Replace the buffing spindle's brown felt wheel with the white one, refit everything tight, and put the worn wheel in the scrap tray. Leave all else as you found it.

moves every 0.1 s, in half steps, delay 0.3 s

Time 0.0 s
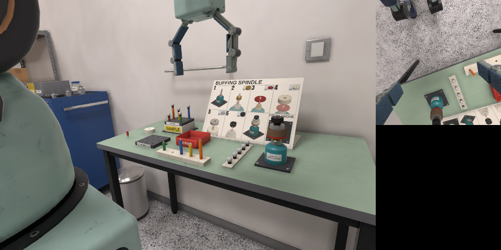C515 R509501365499600499424500565138e470396295

hold
B501501500
B502504500
B504509500
B507513500
B510517500
B512521500
B513524500
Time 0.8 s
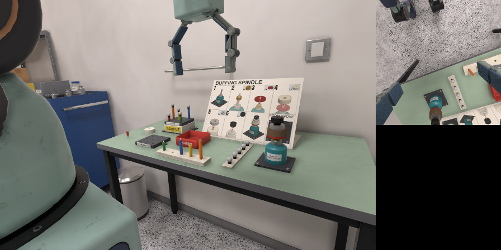C515 R509501366499600499424500565138e470396297

B515527500
B516530500
B518533501
B518534501
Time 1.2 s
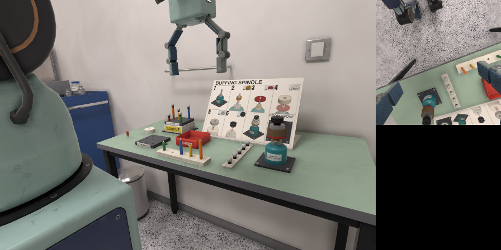C515 R505501376499600499424500565138e466395306

B519536500
B520537500
B520537500
B521538500
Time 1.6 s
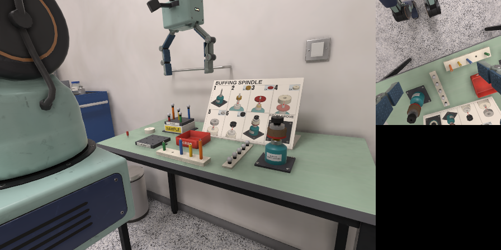C515 R499501391499600499424500565138e460396322

B520537500
B519535500
B519534500
B518532500
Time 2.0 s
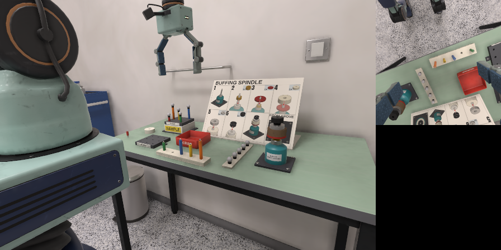C515 R492501409499600499424500565138e454396339

B517530501
B514527501
B513525500
B511521500
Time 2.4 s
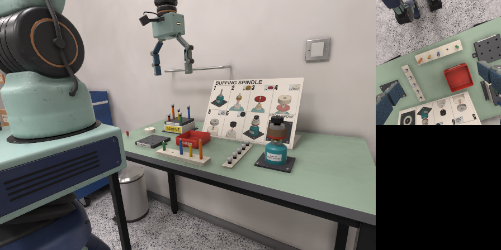C515 R486501425499600499424500565138e448396356

B509516500
B507513500
B505509500
B503505500
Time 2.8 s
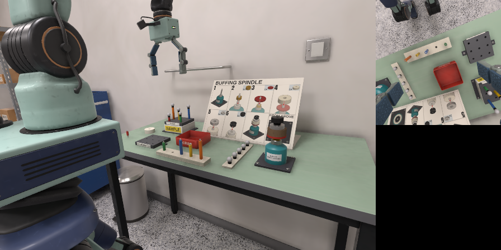C515 R481501438500600499424500565138e442396369

hold
hold
hold
hold
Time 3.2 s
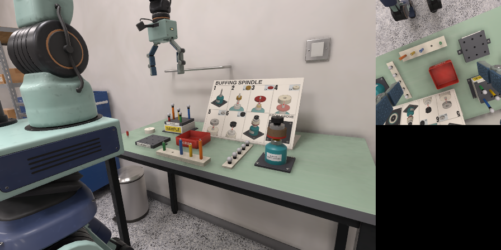C515 R480501442499600499424500565138e441396372

R526504490500528500460
R556508476502558498460
R582510465502582498460
R593512459502598500460
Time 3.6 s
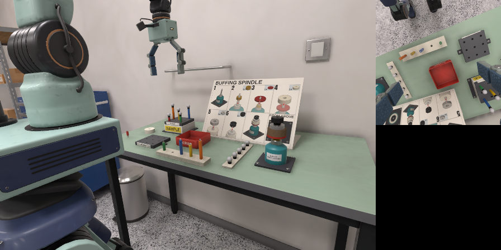C515 R480501441499600499426500567138e441396371

R599514458500606500460
R599514458500604500460
R597514457500604500470
R597512455500604500500
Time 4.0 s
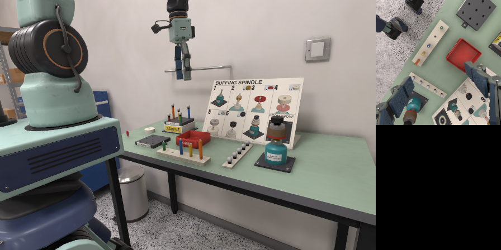C515 R498503433500600500483500599095e445396373

R597512457500602498500
R599514458500604498500
R599514458500604498500
R597514457500604498500
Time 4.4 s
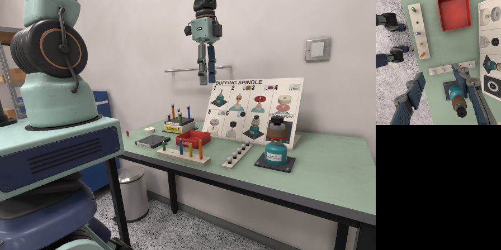C515 R520506424499600500559501581058e453399379

R597516457500606498500
R595520459500602498500
R593528459500602498500
R591538460500604498500
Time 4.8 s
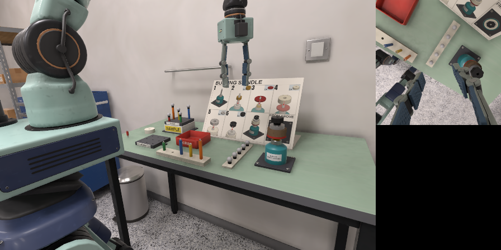C515 R544510413499600500600501503058e467408388

R584552464500604498500
R571564470500600498500
R547564481501582496500
R522552491501560496500
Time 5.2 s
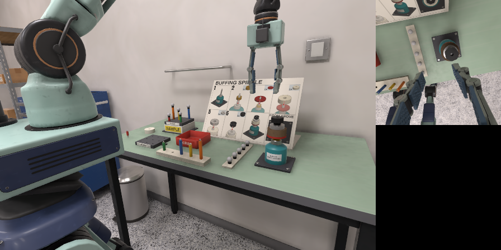C515 R562516405499600500579501439058e478417394

R506530499500534498500
hold
hold
hold
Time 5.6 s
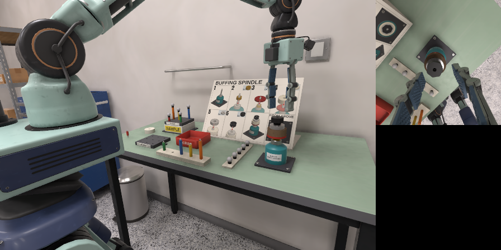C515 R571529401499600500534500406058e488428399

R500500500
R500504500500502500500
R495520505500514500500
R494536511500524500500
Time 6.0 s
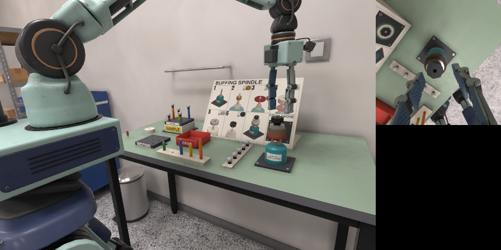C515 R571529402500600500533500405058e488429399

R494544511500528500500
R497538506500526498500
R500526500500516498500
R500514500
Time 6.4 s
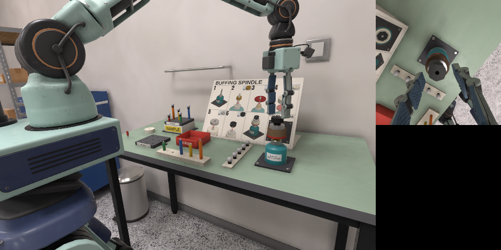C515 R570534403500600500521500402058e488431401

R500506500
hold
hold
R500500500500500500460
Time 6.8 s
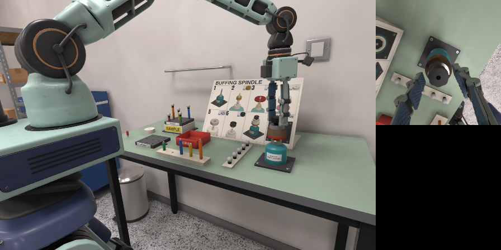C515 R570539404500600500511500401058e489434403

R500500500500500500460
R500500500500500500460
R500500500500500500460
R500500500500500500461
hold
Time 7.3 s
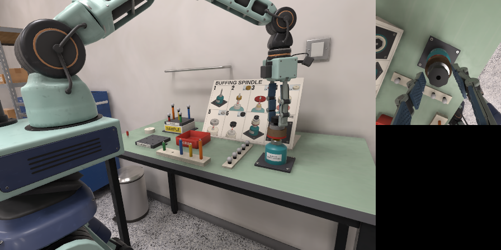C515 R570540404500600500511500401045e489434403

hold
hold
R500500500500454500500
R500498500500408500500
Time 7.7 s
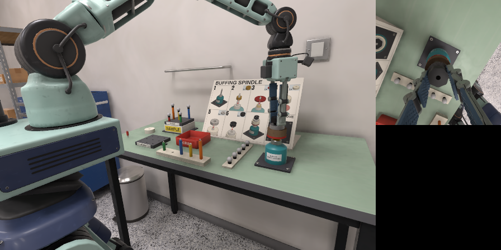C515 R570540404500600500511500401035e489434403

R500498500500390502500
R500498500498390500500
R500498500498388500500
R500498502498390500500
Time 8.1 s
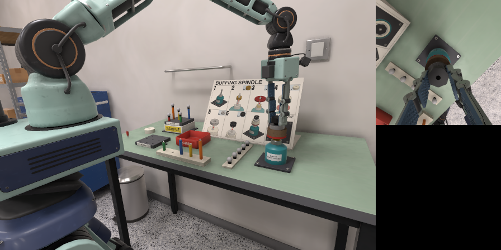C515 R570540403500600500543500410035e490432401

R500498502498388500500
R500498502498388498500
R500498500500390498500
R500498500500390498500
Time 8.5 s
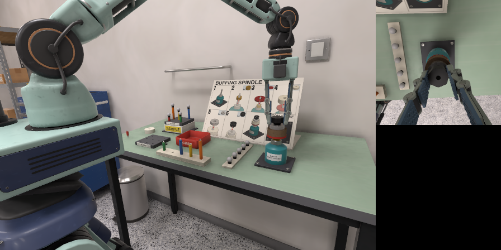C515 R570540403500600500596501471035e492429394

R500498500500392498500
R500498500500392498500
R500498500500392498500
R500498500500390498500
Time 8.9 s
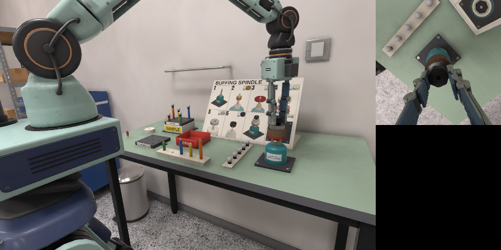C515 R570540404499600500585501553035e494428388

R500498500500390498500
R500498500500392500500
R500498500500392500500
R500498498500390500500
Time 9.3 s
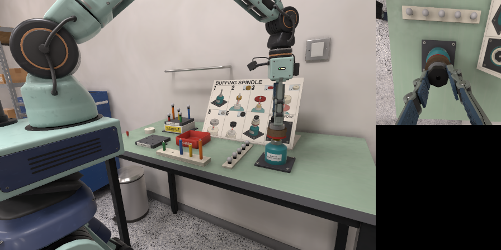C515 R570539404500600500518500598035e496426382

R500498498498390500500
R500498498498390498500
R500498498498390498500
R500498498498392498500
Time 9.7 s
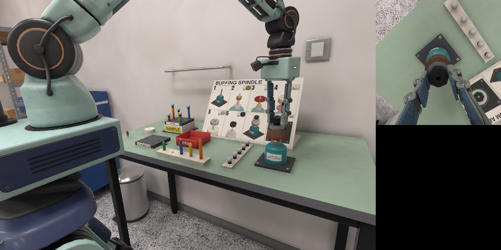C515 R570539404500600500431500573035e499426374

R500498498498390498500
R502498498498390498500
R502498498498390498500
R502498498498392498500
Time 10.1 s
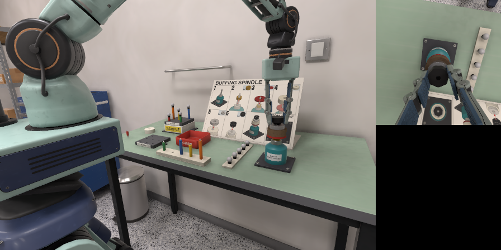C515 R570539404499600501400499508035e501427369

R502498498500390498500
R502498498500390498500
R502498498500390498500
R502498498500396498500e511512465
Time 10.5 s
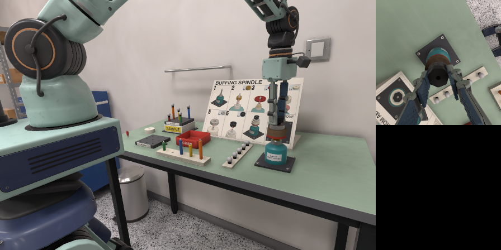C515 R569539404499600500434499425035e504430362

R502498498500424498500
R502498498500454498515
R502498498500480498511
R502498498
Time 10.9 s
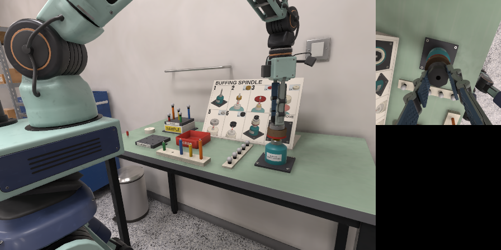C515 R569539404499600500500500400035e506432357

hold
hold
hold
hold
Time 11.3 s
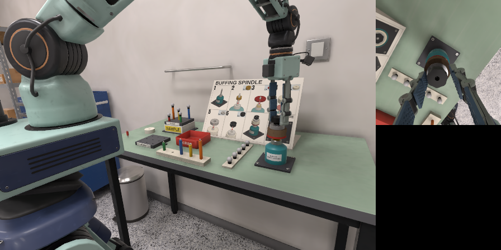C515 R570539403500600500522500402046e507432355

R500500500502546500500
R500500500502592500500
R500500502500606500500
R500500502500608500500
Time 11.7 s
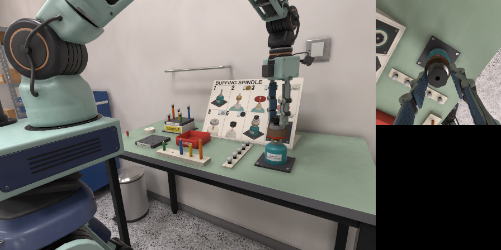C515 R570539404500600500516500401046e507432355

R500500500500608500500
R500498498502610500500
R500498500502608500500
R500500500500610500500
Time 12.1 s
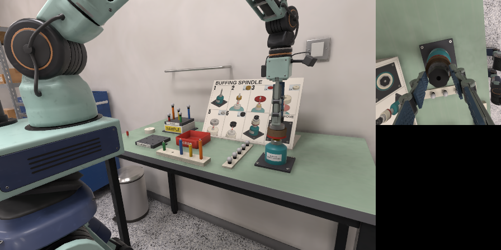C515 R570539404500600500440500420046e504429361

R500500502500608500500
R500500502502608500500
R500500500502608502500
R500500500500606502500
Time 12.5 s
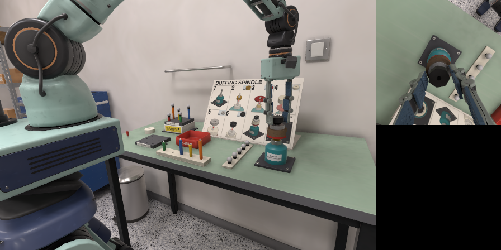C515 R570539404500600500400500491046e502427367

R500500500500608500500
R498500500500608500500
R498498500502610500500
R500500502502608500500
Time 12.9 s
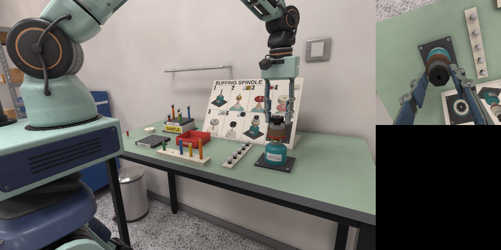C515 R570539404500600500425500567046e499426373

R500500500500610500500
R500500500500610500500
R500500500500608500500
R500500500502606500500
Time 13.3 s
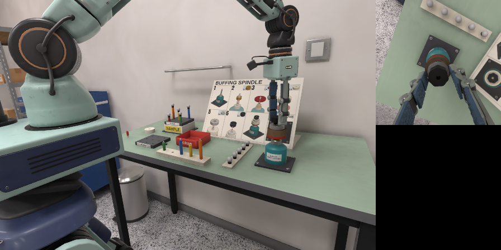C515 R570539404500600500499500600046e497426380

R500500500502608500500
R500500500500608500500
R500502500500608500500
R500500500502610500500
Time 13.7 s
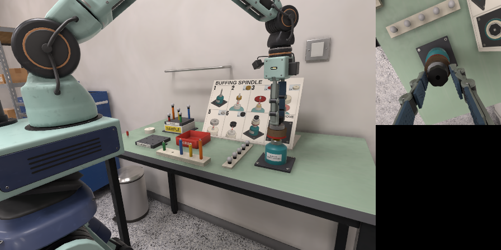C515 R570539404500600501573499568046e494427386

R500500500502610500500
R500500500500608500500
R500502502500606502500e493512523
R500500502502606500500
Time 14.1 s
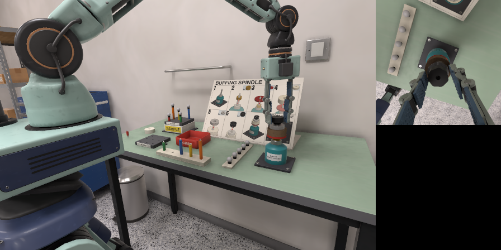C515 R570539404500600501600500491046e492428393

R500500498500608500500
R498500500500602500500
R500500502500576500500
R500500500500546500500
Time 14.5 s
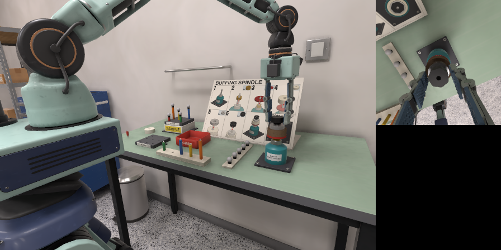C515 R570539404500600501562500421046e491431398

R500500500500522500500
hold
hold
R500500500500498500460
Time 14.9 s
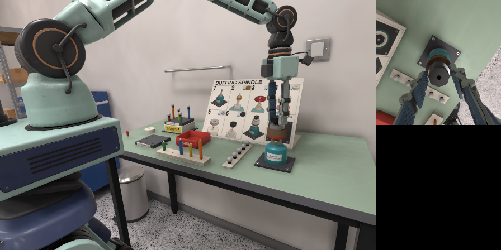C515 R570539404500600500516500401046e489433403

R500500500500498500460
R500500498500500500460
R500500500500500500462
hold
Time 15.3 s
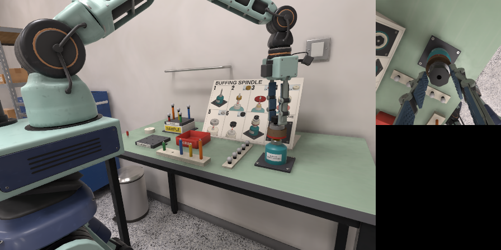C515 R570539404500600500516500401043e489433403

hold
hold
hold
R500500502500454500500
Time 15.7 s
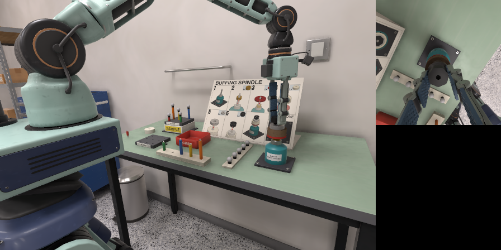C515 R570539404500600500516500401035e489433403

R500500502500410500500
R500500502500392500500
R500500502500392500500
R500500502498392500500
R500500502498392500500
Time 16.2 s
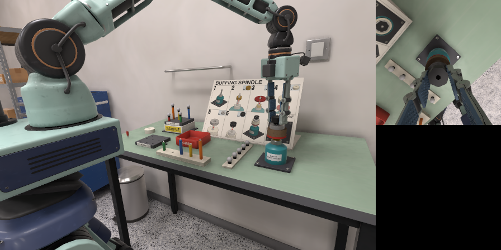C515 R570539404500600500547500412035e490432401

R500500502500392500500
R500500502500392498500
R500500502500394498500
R500500502500394500500
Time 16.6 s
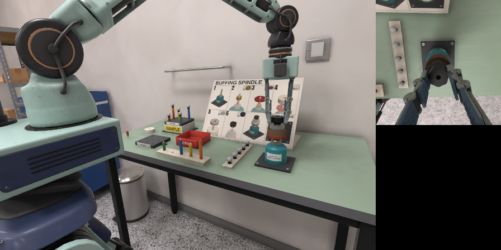C515 R570539404500600500597500474035e492429394

R500500502500392500500
R500500502500392498500
R500500502500394500500
R500500500500394500500
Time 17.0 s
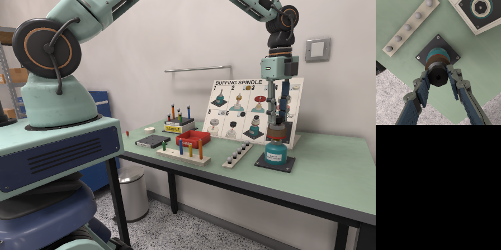C515 R570539404500600500579500562035e494427387

R500500500500394500500
R500500500500394500500
R500500500500394500500
R500500500498396500500
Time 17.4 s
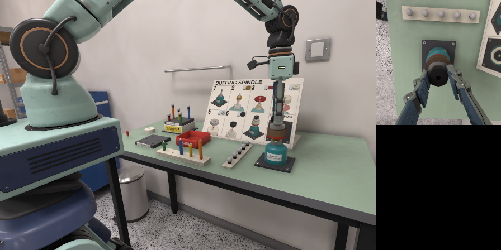C515 R570539404500600500509500600035e496426381

R500500500498392500500
R500500500498392498500
R500500500498392498500
R500500500498392498500
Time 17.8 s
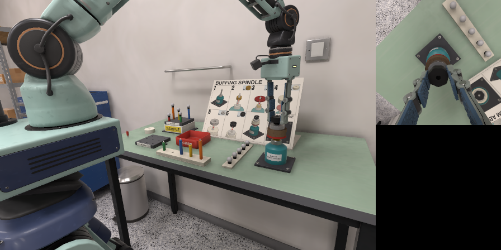C515 R570539404500600500442500581035e498426376

R500500500498394498500
R500500500498392498500
R500500500498392498500
R500500500498392498500e511508465
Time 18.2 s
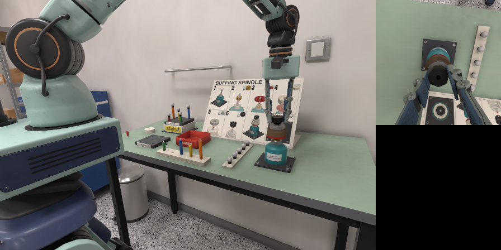C515 R570539404499600501400499503035e501427368

R500500500500394498500
R500500498500394498500
R502500498500394498500
R502500498500394500500
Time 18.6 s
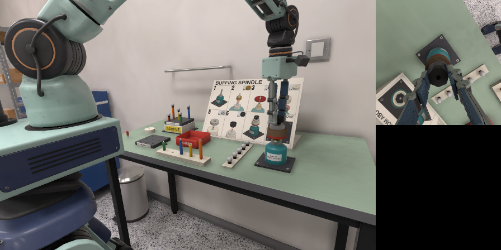C515 R570539404499600500423499436035e503429363

R502500500500392500500
R500500498500398500500
R502500498500424500500
R502500498500456500514
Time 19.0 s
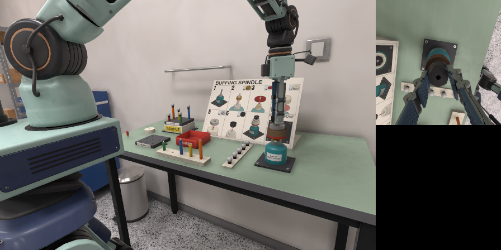C515 R570538404500600500493500400035e506431357

R502500500500480500511
R500502500500494500500
hold
hold
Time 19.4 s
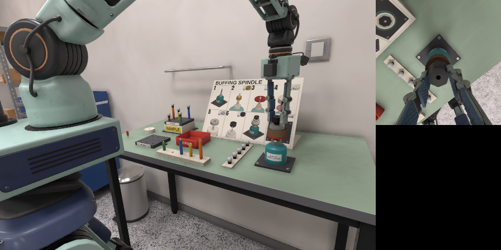C515 R570538404500600500549500413037e507433353

hold
R500500500500546500500
R500500500502590500500
R500498502502604500500
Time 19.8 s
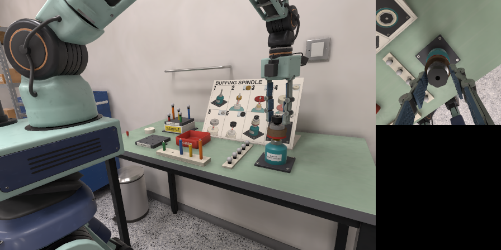C515 R570539404500600500552500414046e507434353

R498500500500606500500
R500498500500610500500
R500500502500608500500
R502500500500606500500
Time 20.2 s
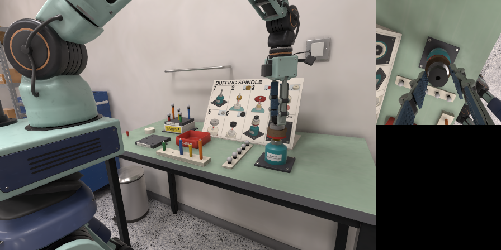C515 R570539404500600500480500402046e505430358

R500500500502608500500
R498500500502606500500
R500498500500606500500
R500500502500606500500
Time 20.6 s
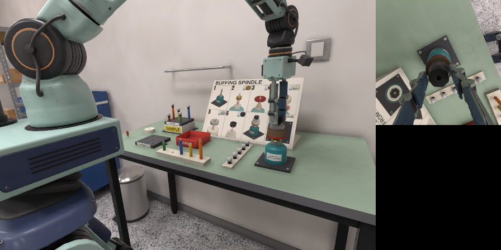C515 R570539404500600500420500439046e503428363

R500500500502608500500
R500500500502608502500
R500498500500608502500
R500500500500608500500
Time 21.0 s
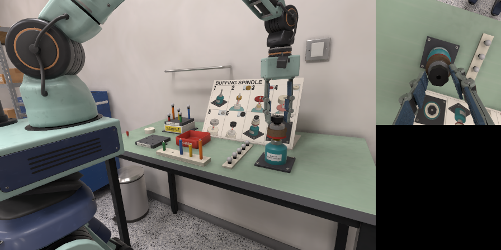C515 R570539404500600500401500516046e500426369

R500500500500608500500
R500500500502606500500
R500500502502606500500e491500521
R500500500500606500500
